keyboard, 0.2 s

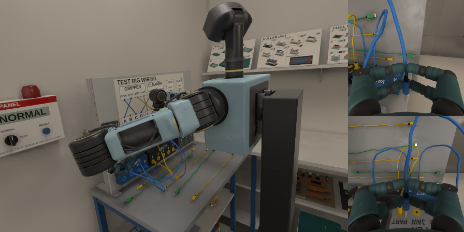R -87 332 930, 1 100 0, -60 1 -80, 0, tips 19 -8 108, 19 8 107, -19 12 108, -19 -12 107. L -250 423 768, 8 98 20, -59 21 -78, 0, tips 18 8 107, 19 -9 108, -19 -12 107, -19 12 107. Base. Camera 602, -2 23 97, 100 8 0

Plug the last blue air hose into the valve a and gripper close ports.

L> d2 f43 w3 i1 x1
